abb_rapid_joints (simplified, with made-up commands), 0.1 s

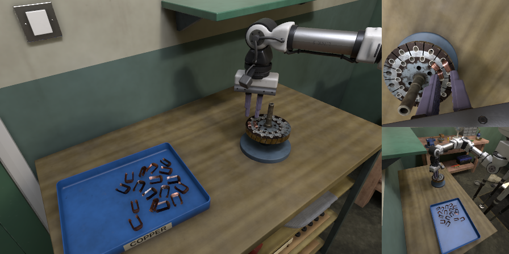R joints 54 106 -89 96 -73 90 -103, 758 -34 126, -1 1 -100, 56 83 0, 17. Torso joints 561. Base. Camera 202 284 522, 79 -18 -58, -26 -97 -5
MoveAbsJ [53.5,106.1,-88.6,96.3,-73.0,89.7,-103.3], v10, fine, tool0;
g_MoveTo 16.6;
Set_torso [561.1];
Set_base [0.0,0.0,0.0];

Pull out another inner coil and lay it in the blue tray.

MoveAbsJ [54.3,104.6,-90.0,95.0,-74.7,88.8,-105.6], v200, fine, tool0;
Set_base [-0.1,0.0,0.0];
